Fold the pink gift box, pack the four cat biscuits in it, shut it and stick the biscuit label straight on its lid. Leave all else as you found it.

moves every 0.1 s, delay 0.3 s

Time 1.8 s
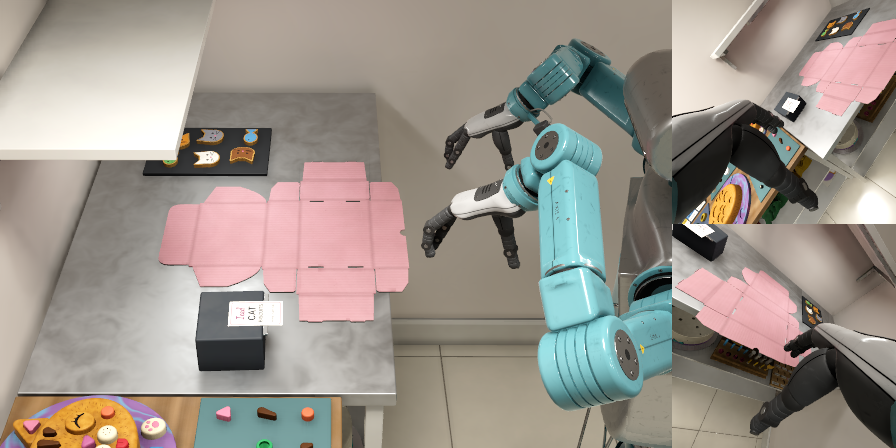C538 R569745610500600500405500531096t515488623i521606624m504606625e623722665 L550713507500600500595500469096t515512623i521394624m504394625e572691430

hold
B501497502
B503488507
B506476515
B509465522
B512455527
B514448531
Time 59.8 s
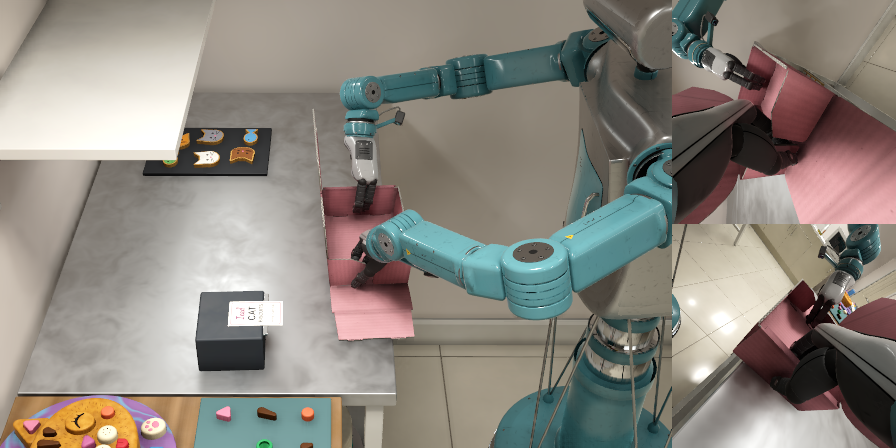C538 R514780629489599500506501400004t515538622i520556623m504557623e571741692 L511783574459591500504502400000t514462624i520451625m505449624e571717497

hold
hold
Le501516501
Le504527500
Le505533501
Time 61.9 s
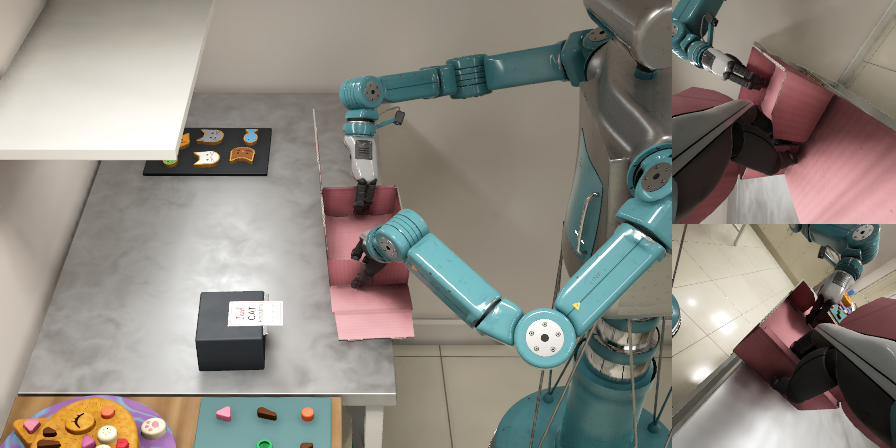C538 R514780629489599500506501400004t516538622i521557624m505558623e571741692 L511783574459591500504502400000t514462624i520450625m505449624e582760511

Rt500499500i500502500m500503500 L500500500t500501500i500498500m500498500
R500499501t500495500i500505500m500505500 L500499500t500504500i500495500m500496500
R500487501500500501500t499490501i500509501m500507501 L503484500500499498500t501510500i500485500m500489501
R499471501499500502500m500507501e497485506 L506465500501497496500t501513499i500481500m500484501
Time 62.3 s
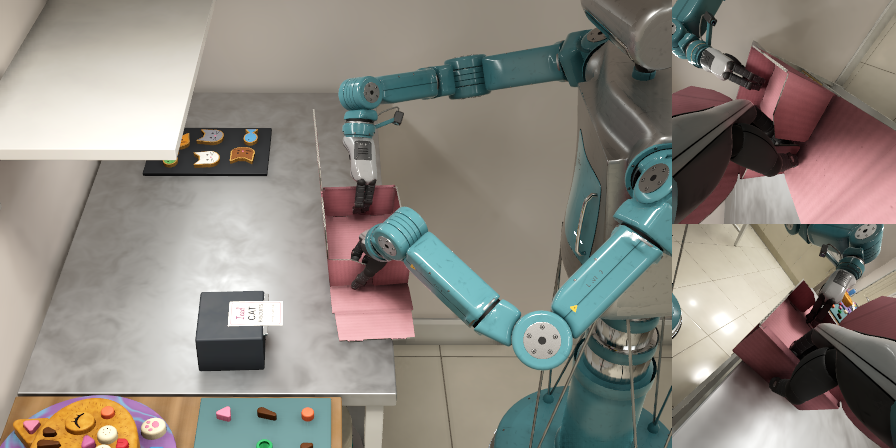C538 R513780629489599501506502400009t516535623i521559624m505560624e571741692 L511782573461592498504500400002t514465625i520448626m504447624e582760511

R499459499499500502500 L509453496502495494500t501516500i500483500m500483501e488480493
R499455496499500502500t500497501i500502501m499503501 L513452490505494493500t500517500i501483500m500485501e492480488
R498467481499500503500 L519470475510491494500t500518500i501483500m500483500
R498486464500500503500 L525495459516487496500t500517500i500482500m500482500
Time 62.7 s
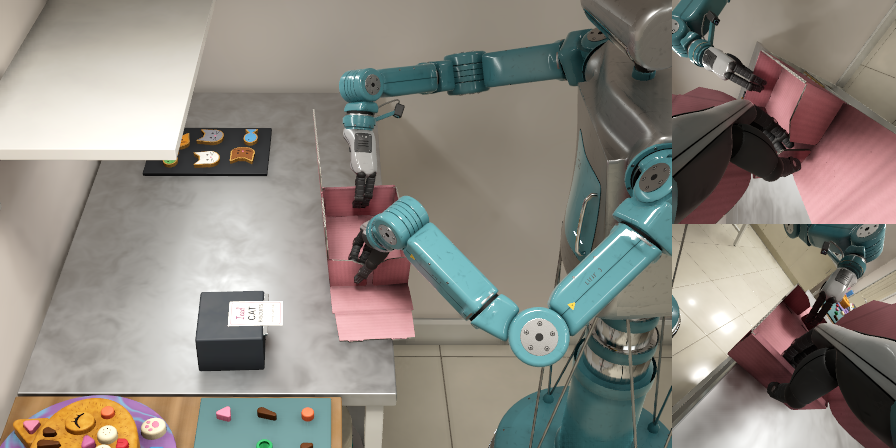C538 R513771629487599500506501400026t515527623i521567625m505567624e570736693 L513772573464593498507501400027t515475624i520432626m504434625e578755510

R499511463500500502500 L528511449520485497500t500510500m500486500
R500531474500500502500 L528515447521485497500t500505500
R500543489 L528516450520485497500e573515469
R500544497 L528517451520485497500e574515482
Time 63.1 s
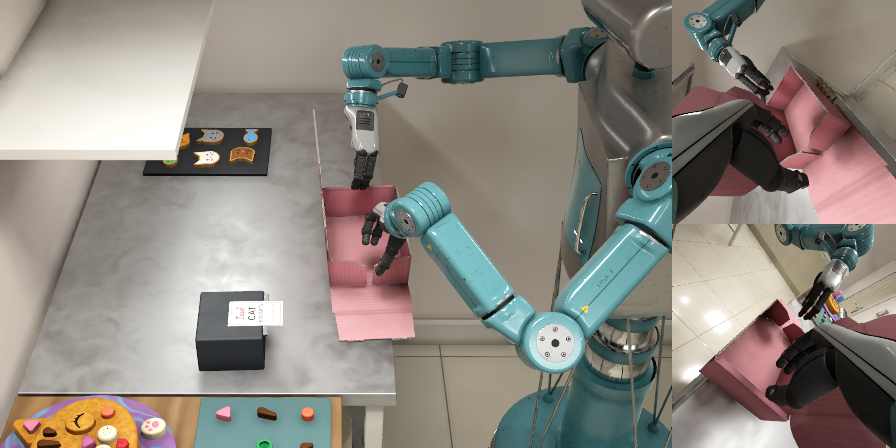C538 R512762617483599499506501400029t515525624i521569625m504569625e566733687 L524763558470595514525521406072t515497625i521409626m504410625e593758495

R500537500 L529524457522486500500e576522501
R500528500 L528533464523487505500e575530522
R500522501 L527542473522487509500e568535542
R500517500 L526550480522487511500
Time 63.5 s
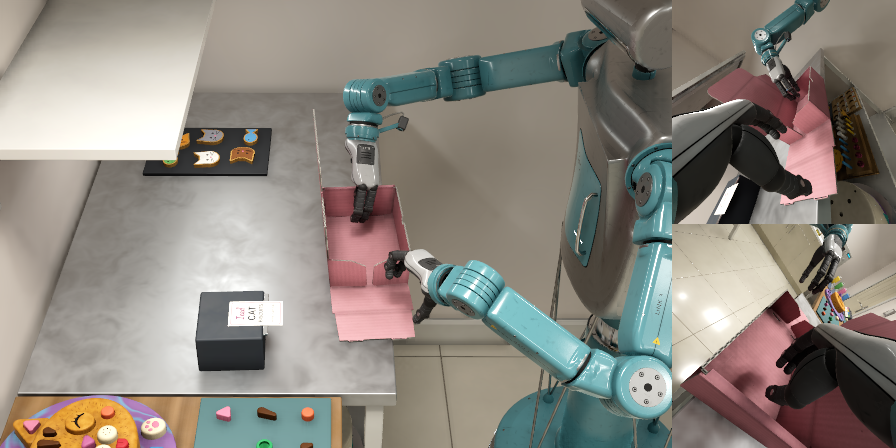C538 R512778614483598499506500400029t515525624i521569625m504569625e568741685 L534769541468589533543544421076t515499625i521408626m504408626e625765488

R500515502i501502500 L519554489517490509500
Ri501503501 L507553497509494505500
Rt501500500i501504501 L499544502503498502500
L497531503
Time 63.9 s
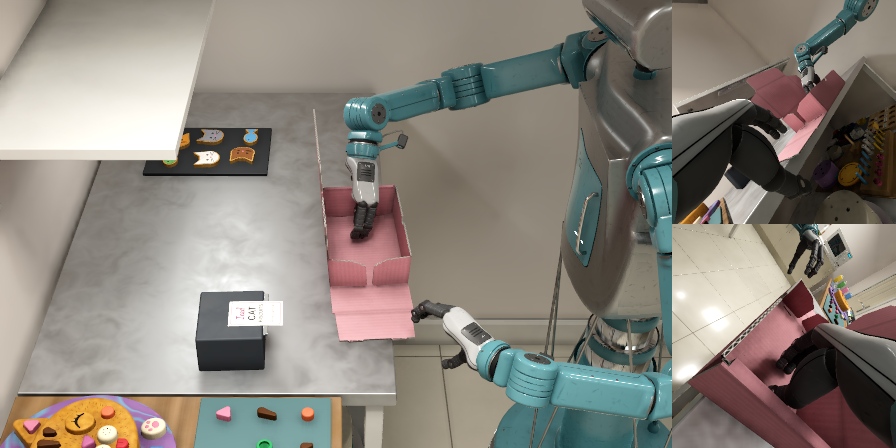C538 R512783614482598498506499400029t514524624i520567625m504569625e569743684 L546786530449569552547573450076t515499625i521408626m504408626e648778508

L498517503
Ri501505502 L498507502
hold
Ri501506502
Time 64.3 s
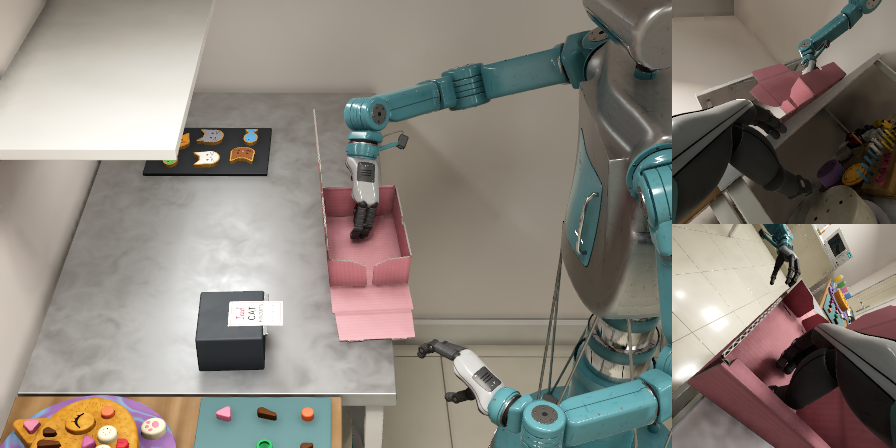C538 R512783614482598498506499400029t515524624i521567624m504569625e569743684 L546802531445564554546577455076t515499625i521408626m504408626e647782515

Lm500501500
Ri501507502 L491500508t500494500i500505500m500506500
L479499518500499500500t500489500i500510500m500512500
Rt501501501i501508502 L478493517500501499500t500489500i501510500m500512500
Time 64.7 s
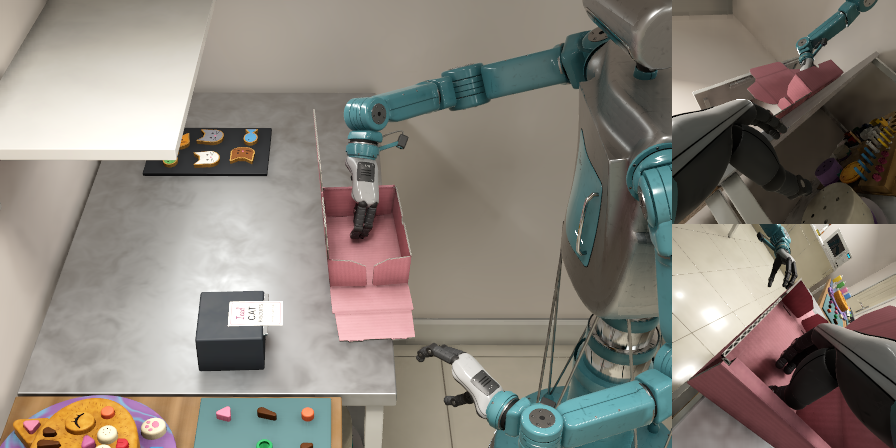C538 R512783614482598498506499400029t515524624i521567625m504569625e569743684 L546802531445564553546576455076t515499625i521408626m504408626e646782515

L485486508499504498500t500489500i501510500m500505500
R500515502t501500501i501509502 L491478500497507498500t500497500i500504500m500505500
L492471498496509497500t500498500i500504500
L487464499495512496500t500501500m500501500
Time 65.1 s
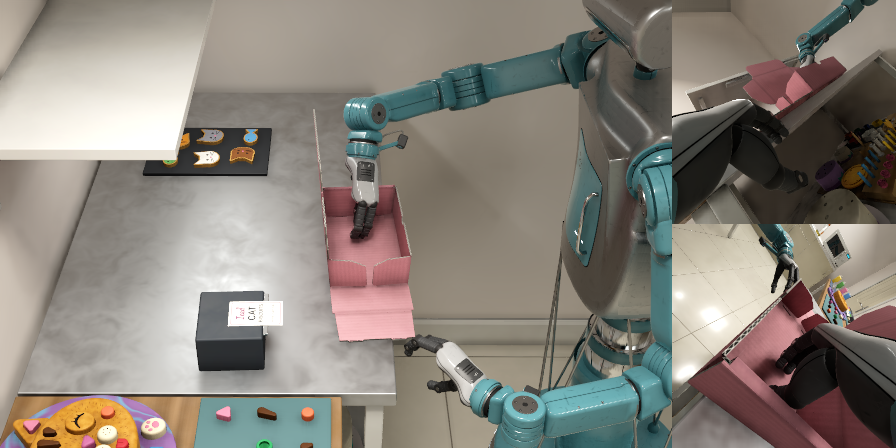C538 R512783614482598498506499400028t515525625i521568625m504569625e569743684 L539799536447565554546576453053t515487625i521419626m504420626e641782514

Ri501509502 L481460503494514495500t500493499i500506499m500502499
Rt501499500 L475455509491516494500t501485498i500511498m500505499
Ri501510502 L473453517487518492500t500499500i500499500m500499500
L475457523484518492500i500496501
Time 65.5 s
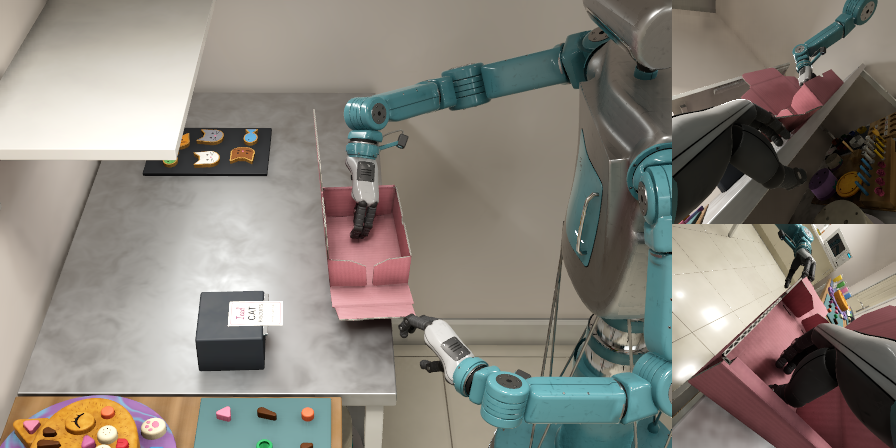C538 R512783614482598498506499400028t515525625i521568625m504569625e569743684 L533782537463573557540568438042t515482624i521425625m504425625e629777502

Rt501499500i501511502 L478464528483517493500i500494501
L480471531483516494500t500503500m499496501
Rt500498500i501512502 L481478532483516496500
L483482539482513502500
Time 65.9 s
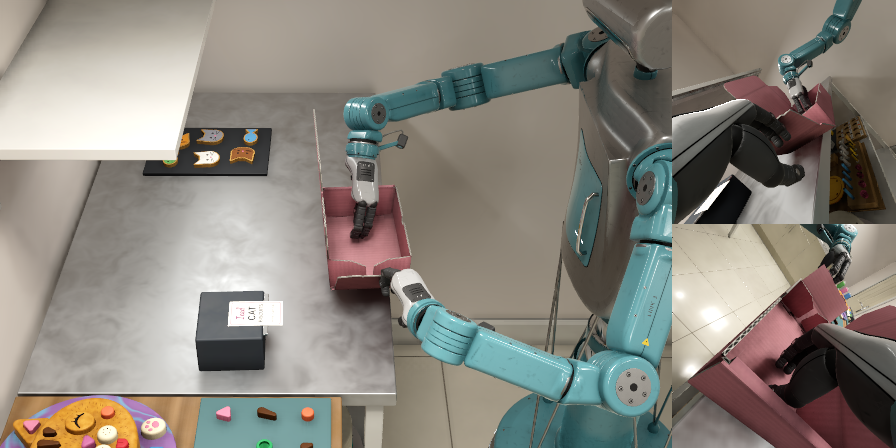C538 R512783614482598498506499400028t515525625i521567625m504569625e569743684 L526767545484587547529549418043t515482624i521424626m504424625e602763493

L485484547482510509500
Ri501513502 L490492545486506509500
L494503535492502504500
L497511525494500500500m501499500
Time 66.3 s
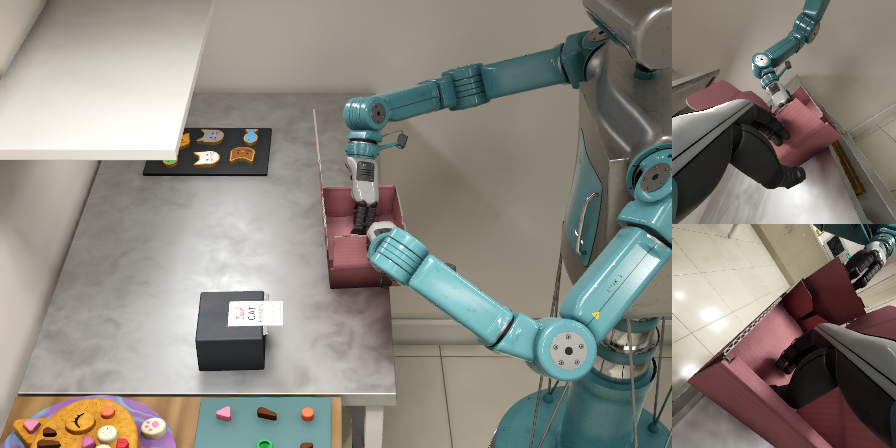C538 R512783614482598497506499400029t515525624i521567625m504569625e569743684 L519759561489597524511525404046t515483624i521423626m504422626e581752502

Ri501514502 L497514521494499500500
L498519518494499499500m500500499
L498522515494499499500
Ri502515502 L497524512492501499500i500496500m500501500
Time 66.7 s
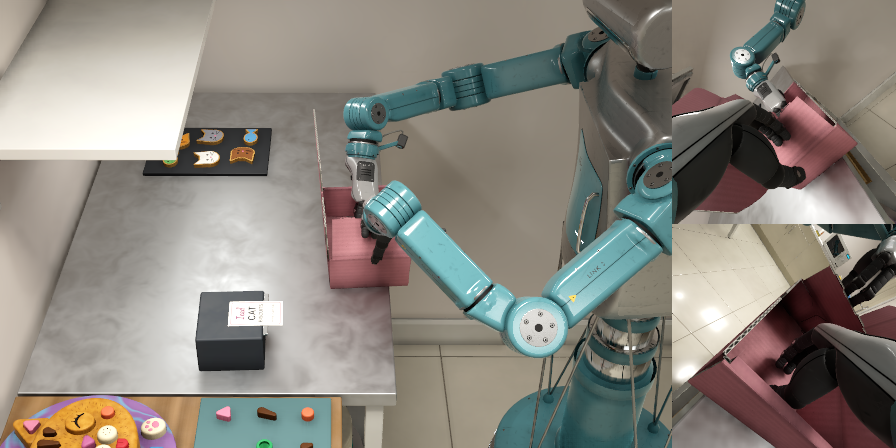C538 R512783614482598497506498400029t515525624i521568625m504569625e569743684 L518761573486598512509514401044t515483624i521426625m504422626e575750509

L496525507491502498500i500495500
Rt500497500 L497518503493502498500
hold
Rt500497501i501515502 Li500501500
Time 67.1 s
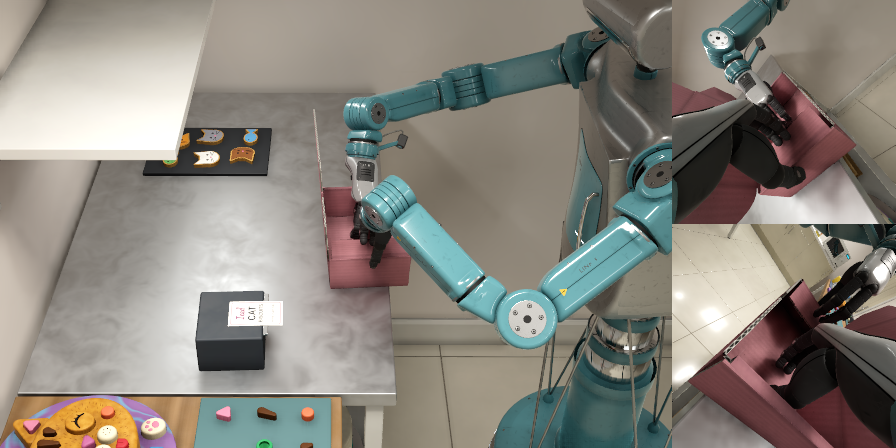C538 R512783614482598497506498400029t515525624i521568625m504569625e569743684 L517772578489599500508501400046t515483624i521422625m504423625e573751514

hold
Ri501516502 Lt500499500i500501500m500501500
L499505497t500495500i500506500m500505500
L499507494i500511500
L498510492t500496500i500499500m500499500
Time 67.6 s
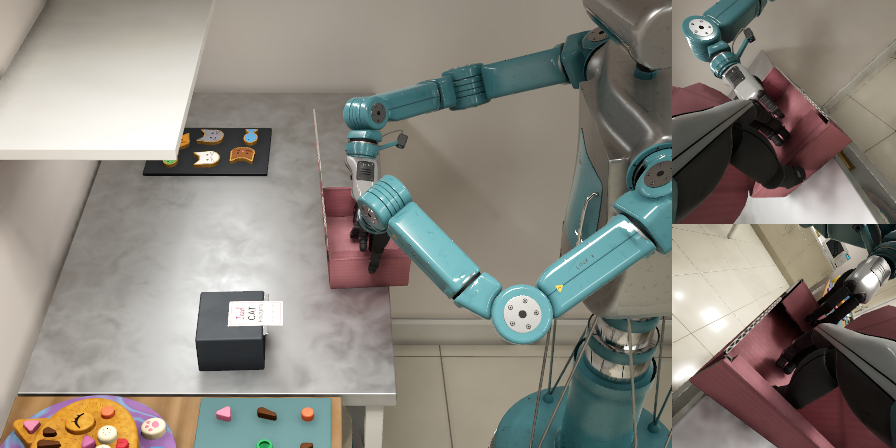C538 R512783614482598497506498400030t515524624i521569625m504569625e569743684 L517772578489599499507500400046t515483624i521422625m504423625e573751515

Rt501498500 L498511493t500496500i500497500m500498500
L498511494
Ri501516502 L498511496t500497500
L498510497t500501500i500501500m500501500
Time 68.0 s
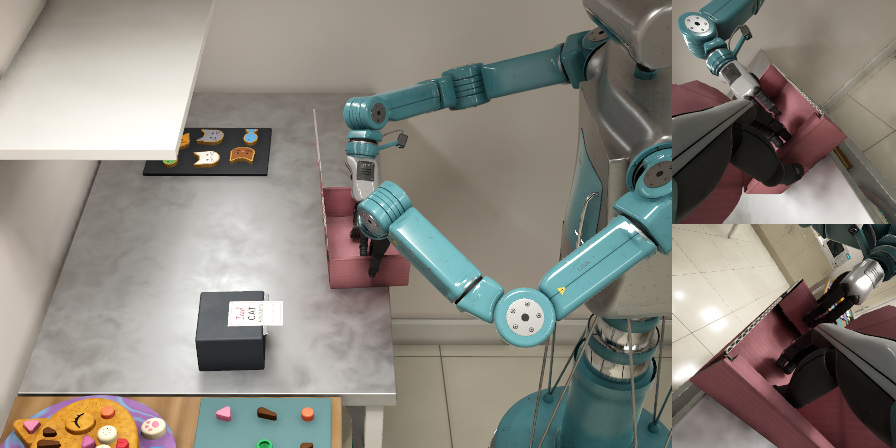C538 R512783614482598497506499400030t515524624i521569625m504569625e569743684 L517776576489599499507500400040t515477624i521423625m504423625e574752514

L498508498t500495499i500505499m500503499
L499505498
Li500505500
Ri501517502 Lt500497500m500502500
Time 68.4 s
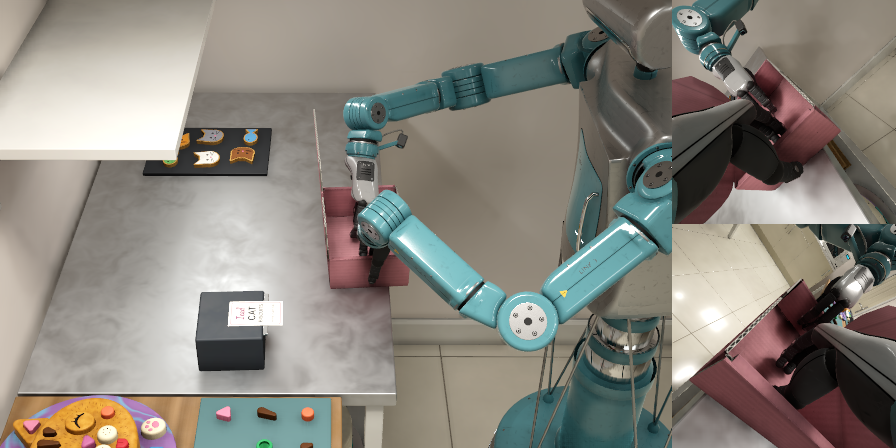C538 R512783614482598497507498400030t515524624i521569625m504569625e569743684 L517778575489599499507500400038t515476624i521423625m504424625e575754513

Lt500498500i500504500
Lm500502500
Lt500498499i500504499m500503500
Lt500498500
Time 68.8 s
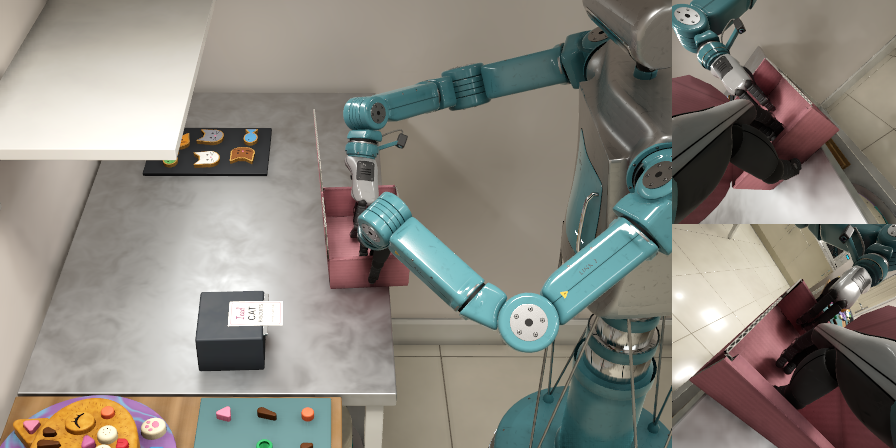C538 R512783614482598497507498400030t515524624i521569625m504569625e569743684 L517779575489599499507500400030t516471624i521426625m504426625e575754513

Rt502499501 Li500504500
L498501498t500499500
L498501496t500498500i500505500m500503500
L498501496501500500500t500497499
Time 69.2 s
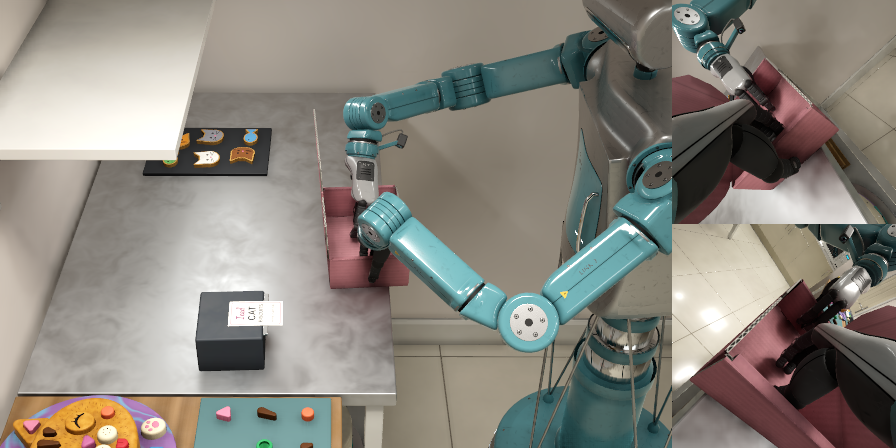C538 R512783614482598497507498400030t515524624i521569625m504569625e569743684 L517779575489599499507500400027t516469623i521427625m504427625e575754513

L498502497502500500500t500497499i500506499m500503499
Lt500496499i500506499m500504499
Rt502498500 L498501498501500499500t500496499i500507498
L499501497504500500500t500495499m500504499
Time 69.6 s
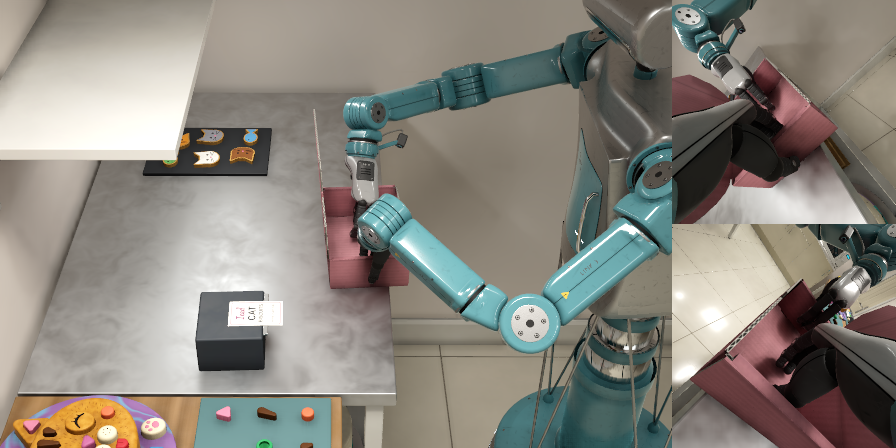C538 R512783614482598497507499400029t515525625i521569625m504569625e569743685 L517779574489599500507501400023t516467623i521428625m504429625e576754512

L499502496508501500500t500495499i500508498
L498502496511501501500t501494499m500504499
Rt501498500 L498502496511501501500t501493498i499508499m500505499
L499503498510501500500t501491497i499508498
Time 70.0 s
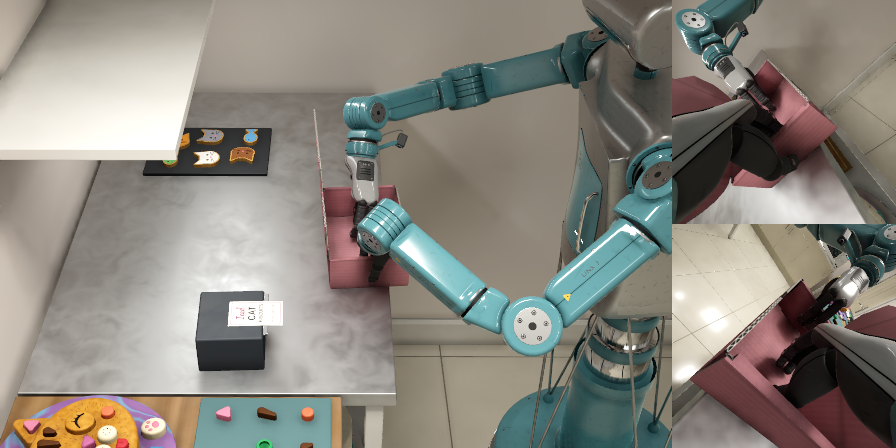C538 R512783614482598497507498400030t515524624i521570625m504569625e569743685 L517779574489599506506507400020t515465623i521430625m504430625e577755511

Ri502515502 L499503498510501500500t501490497i499509498m500505499
L499503498510501500500t502489497i500510498
Ri502514502 L499504499509501500500t502488496m501506498
L499504500507501500500t502487496i500512497m501507498
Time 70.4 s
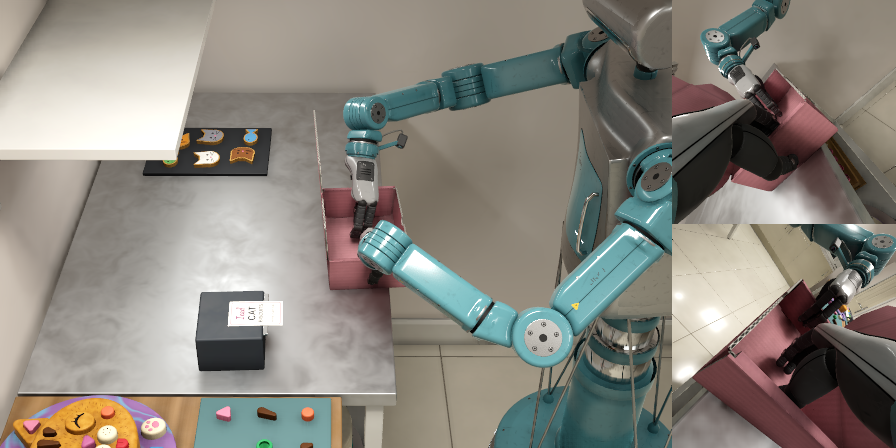C538 R512783614482598497507498400031t516524624i521571626m504569625e569743684 L517779573488597522505522403018t515464622i521431625m504431625e581758510

Rt499499500 L499503500505501500500
Ri502514501 Lt502486495i499514496m500508497
L499503501
Ri502513501 Lt503484495i500515496m500509497
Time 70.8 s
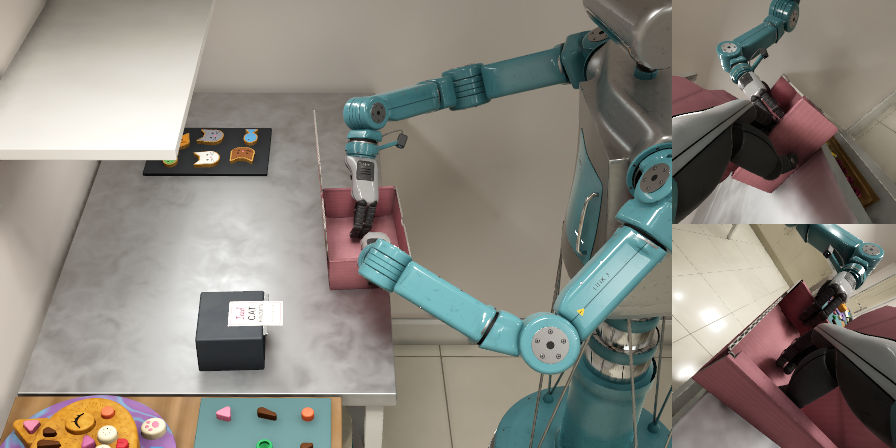C538 R512783614482598496507498400031t516524624i521570626m504569625e569743684 L517779573487594531503532405017t515463622i521431625m504431625e583761509

Lt503484494i500516495
L499502501501500500500t503483493
Rt499500500 L499500501503500500500t503482493i499517495
Ri502512501 L499498500505501500500t503481492m501510496
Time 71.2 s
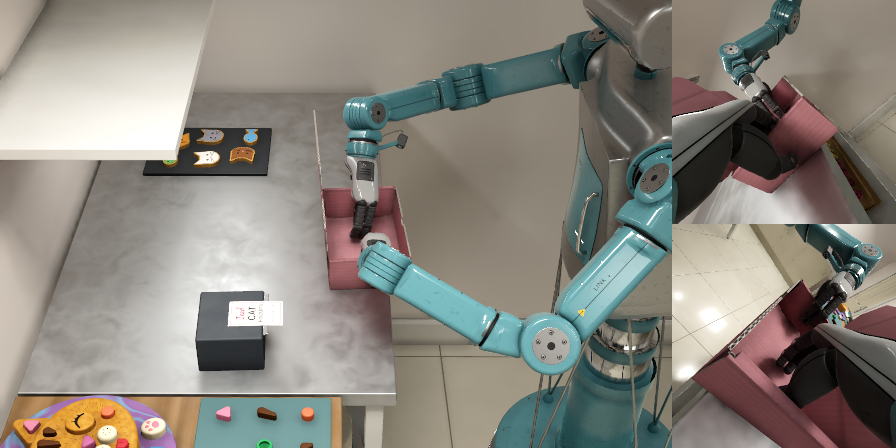C538 R512783614482598497506498400031t516524624i521570626m504569625e569744684 L517779573487594532503533406016t515463622i521431625m504431625e583761509

L499498500508501500500
L499498500510501500500t503479491i500517494
Ri501511501 L499498500508501500500
L499498501506501501500
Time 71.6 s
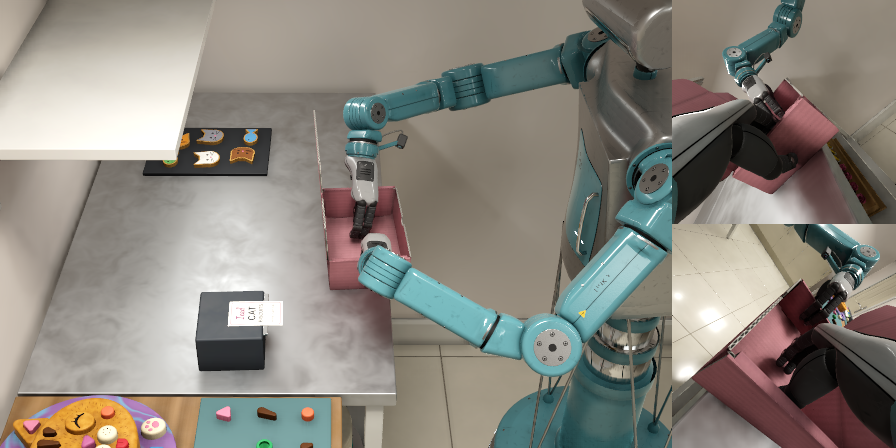C538 R512783614482598497506498400031t515524624i521571625m504569625e569744685 L517779573487591539503540408013t515463622i521435625m505434625e585762509

Rt499501501 Lt503479491i499511496m500505498
Rt499501500i500505501 L499497502
Rt500506499i500498500m500498500 Lt504477491i499511497m500505499
Rt500508498i500495499m500498499 Lt504477490
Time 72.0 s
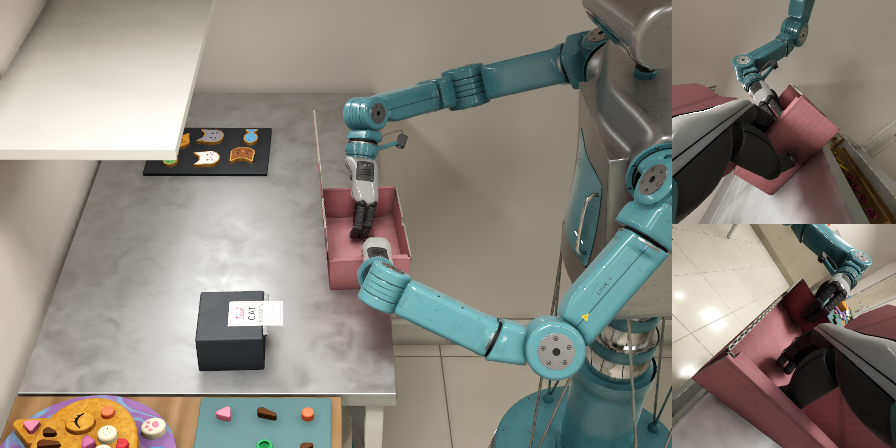C538 R512783614482598497506499400031t515524624i521571625m504569625e569743684 L517779572487588545502545411007t516461622i521439623m505438623e586763510

Rt501508499 Li499511496
Rt501505499i500497500
Ri500498501 L498497504496500499500
Rt501502500i500499501 L498498507481498498500
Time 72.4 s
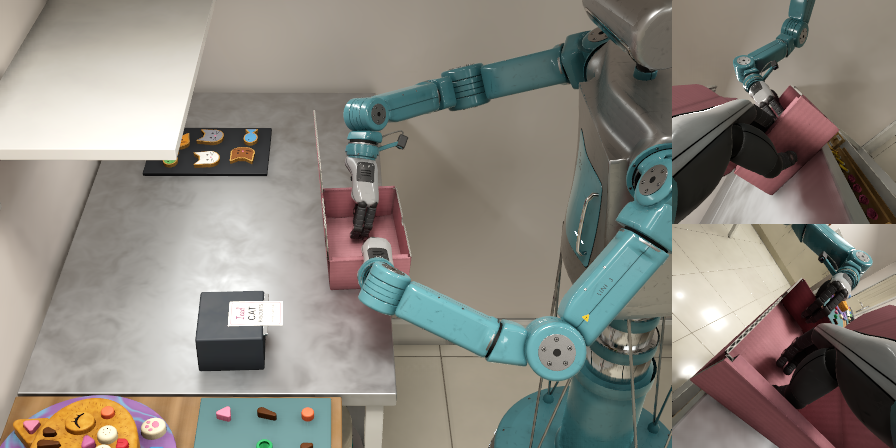C538 R512783613482598498506499400026t514527624i521569624m504567624e569743684 L517779572487588545502545411006t516460622i521439624m505439624e586763510

Rm500501501 L499499508469497498500t504476489i500512496m500506498
Rt501500500 L499501507472497499500
Rt501499501i501502501 L498504506480498499500i500512496
Rt501498500m500501500 L499506504487498499500
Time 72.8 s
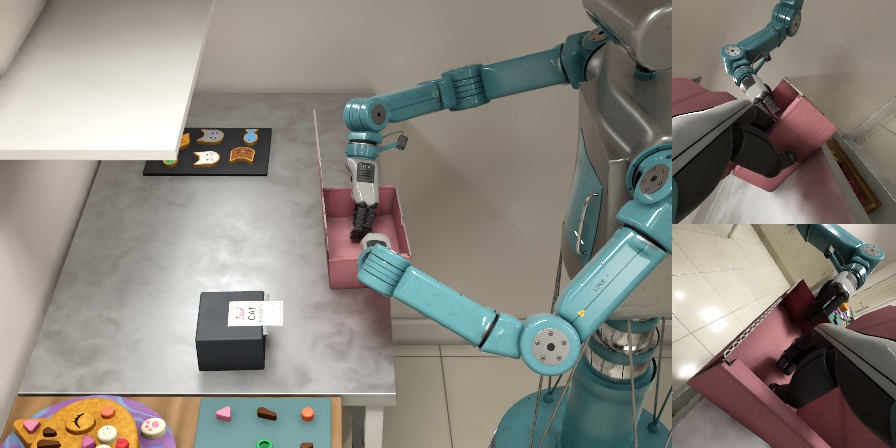C538 R512783613482598497507499400024t514528624i520566624m504567624e569743684 L517779573488597521504522402004t516459622i520440624m505440623e581758510

L499507503491499499500
Rt501497501 L499507503495499499500t504475488
hold
hold
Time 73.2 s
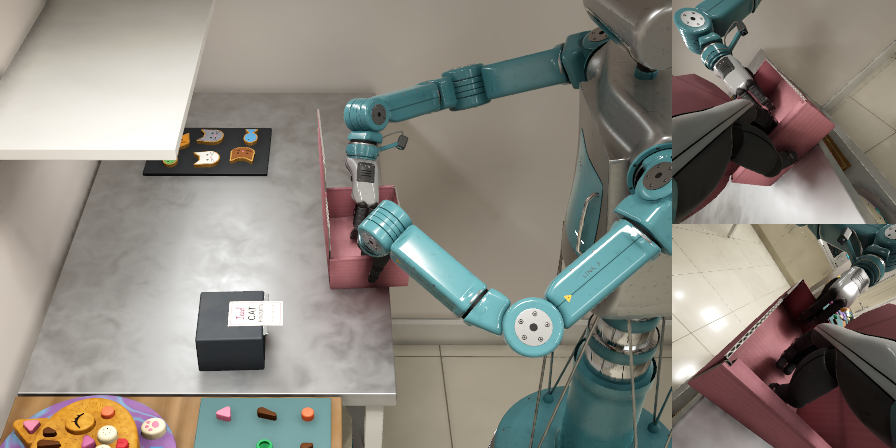C538 R512783613481598497506499400024t514528623i521566624m504569625e569743684 L517779573489599500507500400004t516460622i521441623m505441623e576754512

L499504501t503478490i500509497m500504499
R500512504 L500502500t501489496i500504499m500502500
R500500505507500497500 L500501499t500501500i499500500m500500499
R500484505512501495500i500502501 L500500499t500501500i500499500m500499500
R500467503514501494500t500498500 L500500499499500500500t500501500i500498500m500498500
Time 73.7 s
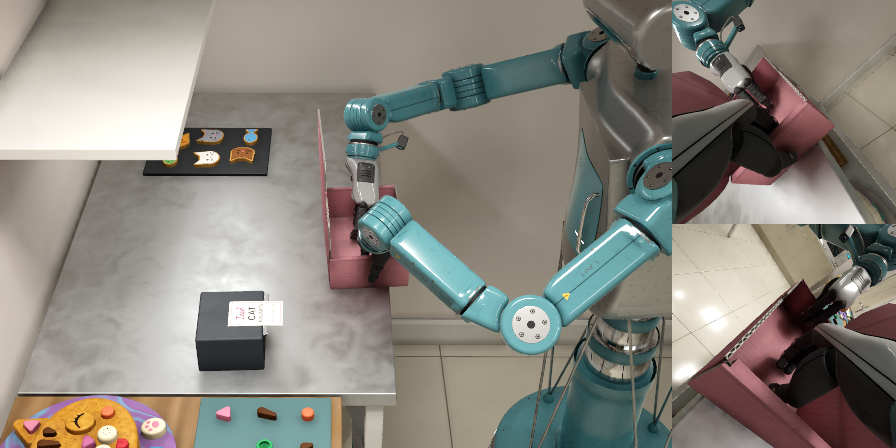C538 R512783613482598498506499400024t514528624i521567624m504569625e569743684 L517779573489599498508499400004t516460622i521441624m505440624e576754512

R501457502515501494500t500498500 L500497500498500500500t500501500i500498500m500498500
R500466507516501495500 L497484504492500497500t500503500i500497500m500496500
R499479512516501497500 L495470509485499495500t500512501i500491501m500492501
R499491514513501499500 L496468512480498495500t500512501
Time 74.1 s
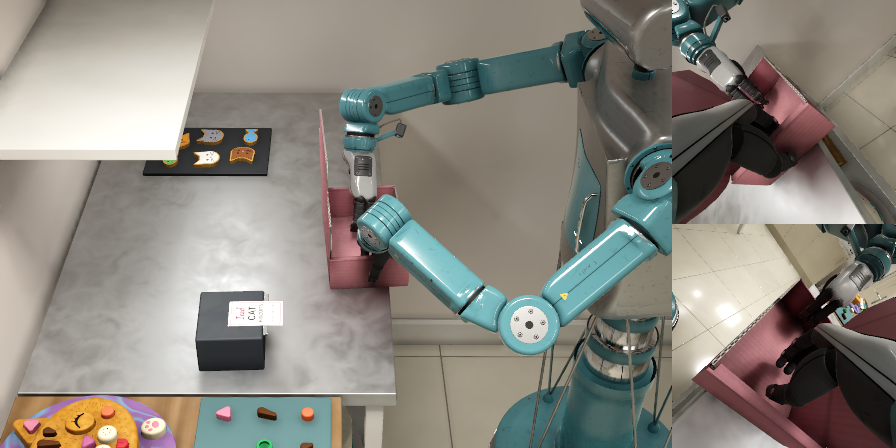C538 R512774616488598514506515401029t515525624i521569625m504569625e563733679 L517779573490599497507498400008t516462623i521439624m505439624e575753512

R499498512510501500500 L497475512478498497500i500495501m500496501
R499501507 L498487513483499498500i500500501
R500501502502500500500 L499496514490500499500
L500501509496500500500i500501500
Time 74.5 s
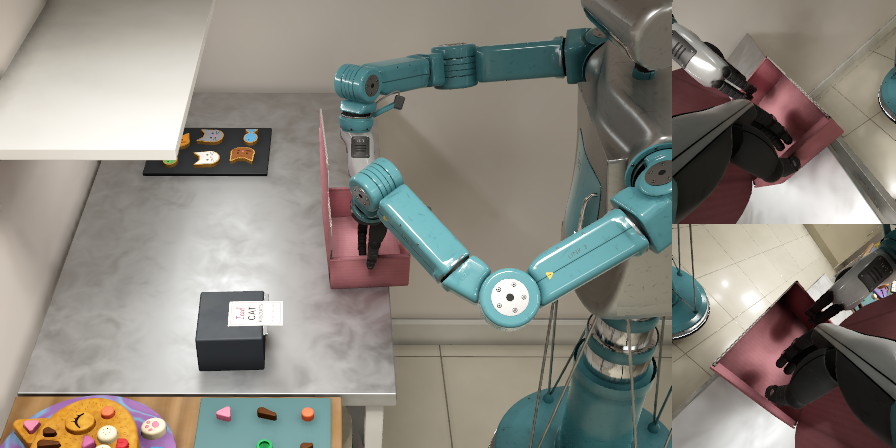C538 R512766621492594534505535406030t515524624i521569625m504569625e561725675 L516768576496597475508475404027t515473624i521431625m504431624e564740523

R500501500
hold
Li500499500
hold
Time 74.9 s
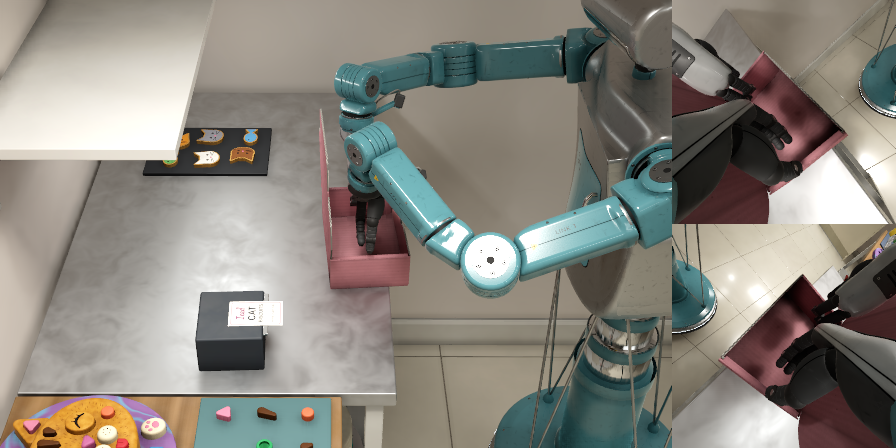C538 R512766622492592538505538408030t515524624i521569625m504569625e561725675 L516766580498592462509462408029t515475624i521431625m504431625e562737528

L500500500
R501501499 Lm500500501
R502501499 L501500501
hold
hold
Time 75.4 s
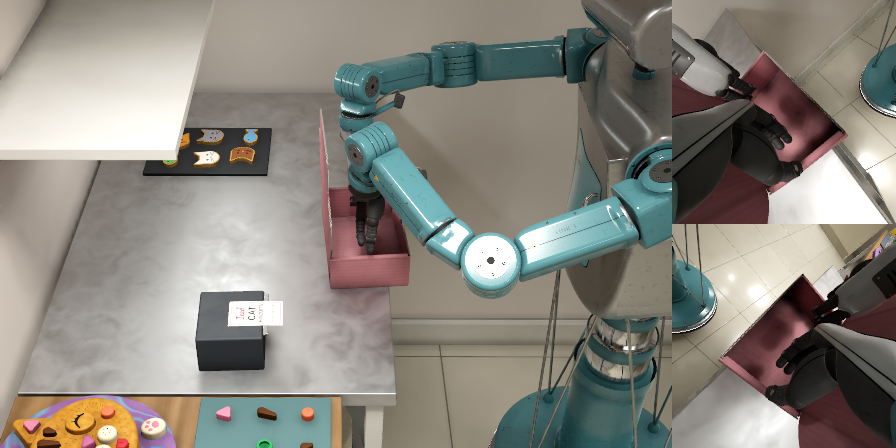C538 R512766622492592537505538408030t515524624i521569625m504569625e561725675 L516766580498593462509463408030t515475624i521431625m504431625e562737528

hold
R500504500 L500504500
R499507500500499500500 L500508500500499500500
R499509500 L500510500
R500509500 L500509500
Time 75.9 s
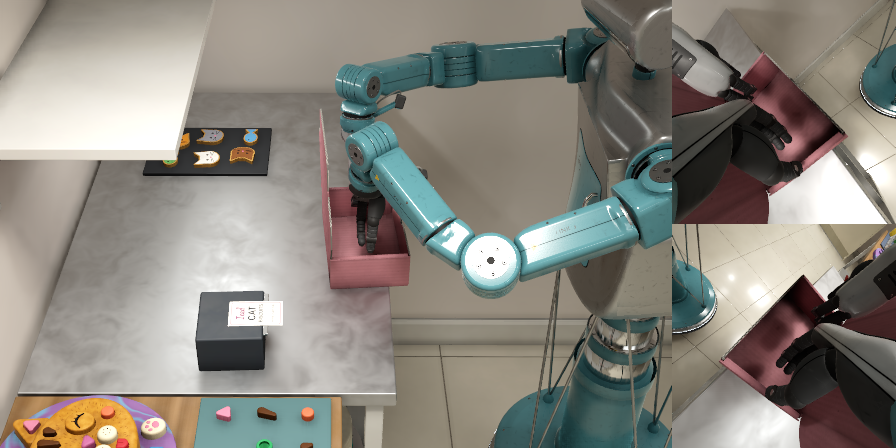C538 R513767622492592537505538408030t515524624i521569625m504569625e561726675 L516767580498593462509463408029t515475624i521431625m504431626e562738528

R500509500 L500509500
R500511500 L500510500
R499513501t501502500 L499512499t500499501
R499514502t502504500 L499514498
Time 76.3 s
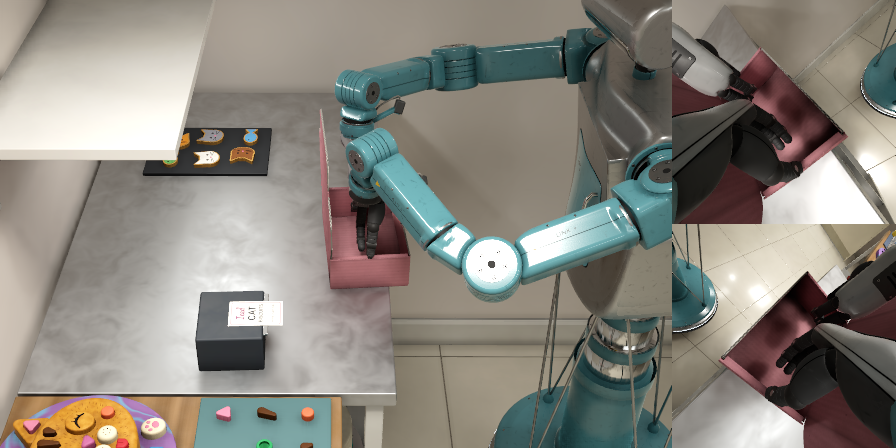C538 R513769622491592537505538408032t514522625i521569625m504569625e561727675 L516769580497593462510463408031t515477624i521431625m504431626e562739528

R498515502t503506500e501504503 L499515498
R498516503t503507500 L498516497t503495501
R498516504t504509499 Lt504494500
R498516504t505510499 Lt504492500
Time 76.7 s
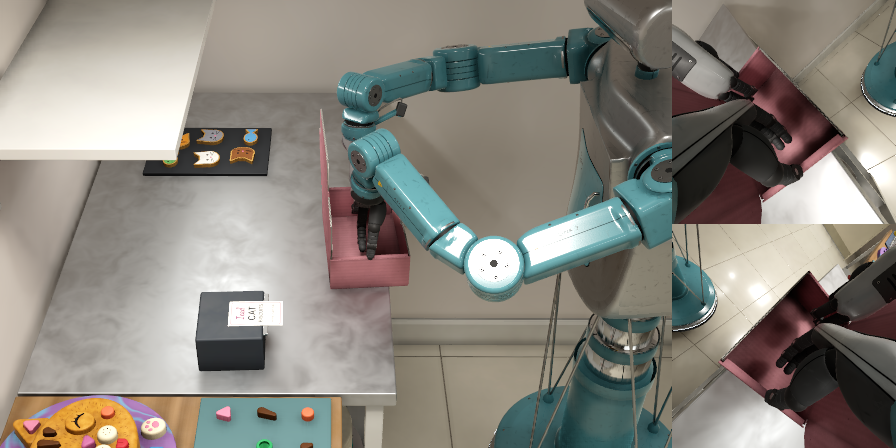C538 R513770621490592538505539408035t513519624i521569625m504569625e561727674 L517770581497592462510462408034t512480624i521431625m504431626e562739529

Rt505511499 Lt505491500
Rt506512499 Lt505491500
Rt506513499 Lt506490500
Rt507514499 Lt506489499
Rt507515499 Lt506488499
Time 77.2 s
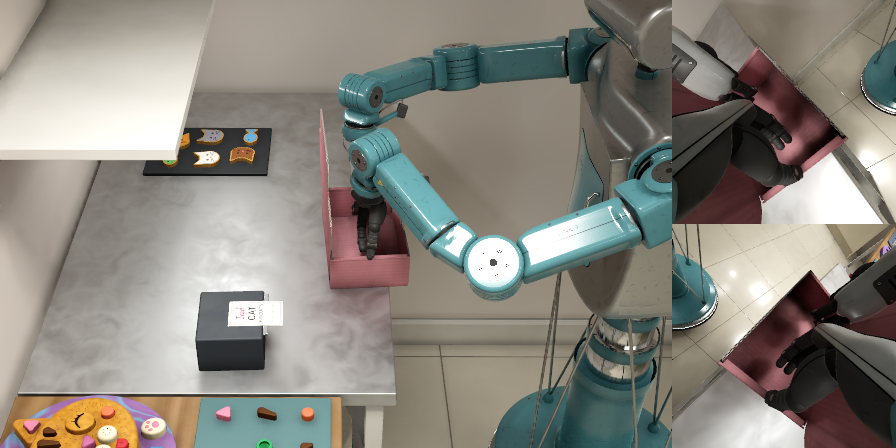C538 R513770621490592539505540408035t512519624i521569625m504569625e561726674 L516770581496592461510461408034t513480625i521431625m504431626e562739529

Rt507516499 Lt506488499
R498514503t508517499 L498515497t506488499
R497508503t508518498 L498508497t507487499
R497501503t508518498 L497501497t507486498
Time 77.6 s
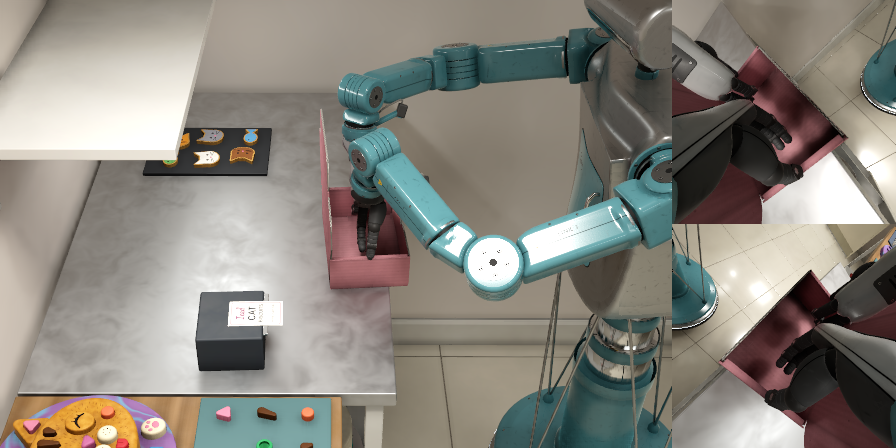C538 R513770621490591539505540408034t513520624i521569625m504569625e561726674 L516770580496592461510461408033t513479625i521431625m504431626e562739529

R498494502 L498494497
R500489500t505514497 L500489499
R501491499t503510497 L501490500
R500496500t497494500 L500495500t497505501
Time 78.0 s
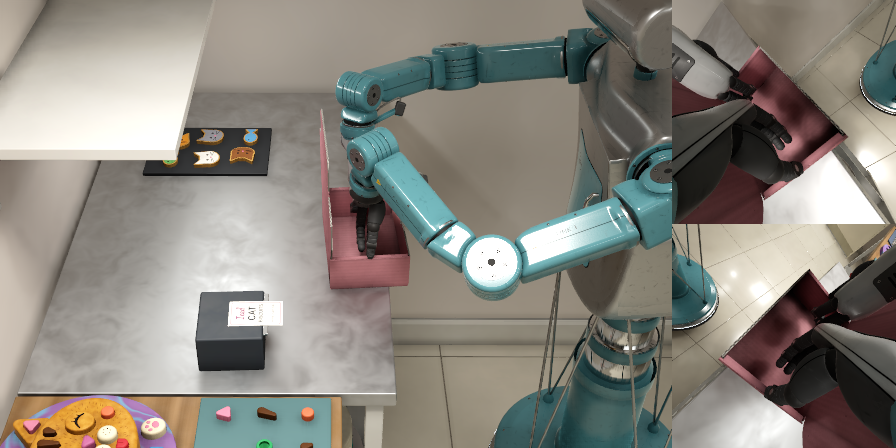C538 R512768623492592539505539408025t518529625i521569625m504569625e561725674 L515768580498592461509461408027t518472624i521431625m504431626e562739529

Rt495488502 Lt495509501
Rt495488502
Lt497505501
R500500500 L500500500
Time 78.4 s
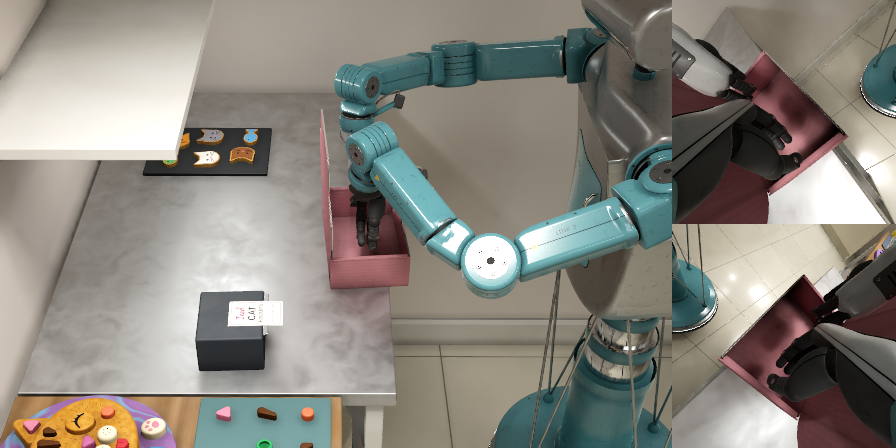C538 R512766622492592538506538408020t519534623i521569625m504569625e561724674 L516766580498593462510462408023t519469624i521431625m504431626e562737528

R500503501 L500503500
R500506502 L499507499
R500508501 L499509499
R500509500 L500509500
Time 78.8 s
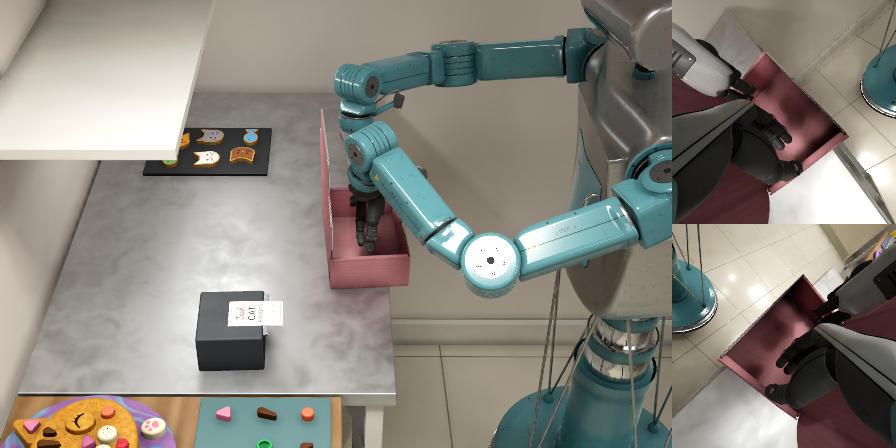C538 R512766622492592537506538408029t516525624i521569625m504569625e561725675 L516766580498593462509463408030t515475625i521431625m504431626e562737528

R500509500 L500510500
R500509500 L500510500
R500511501 L500511499
R499513501 L499514499t501499499
